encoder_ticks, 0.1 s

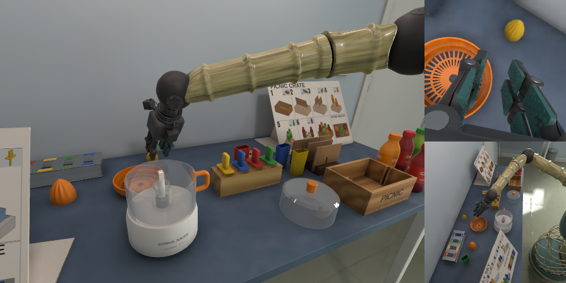R joints 107 25 68 92 75 56 63, 910 11 100, 53 11 -84, 21 -98 0, 30. Torso joints 549. Base. Camera 291 127 382, 83 -40 -38, -42 -91 3
3270,2332,2817,3098,2907,2689,2760,30,549,0,0,2048

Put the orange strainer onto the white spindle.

3266,2333,2814,3100,2901,2686,2764,30,549,0,0,2048
